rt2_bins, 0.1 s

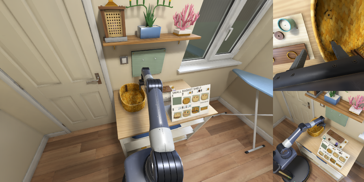R 732 -131 151, 6 0 -100, -3 100 0, 74. Base. Head -14 43. Camera 23 132 810, 71 -18 -68, -25 -97 0

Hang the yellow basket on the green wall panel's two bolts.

0 128 128 121 128 128 128 83 128 128 128 128 128
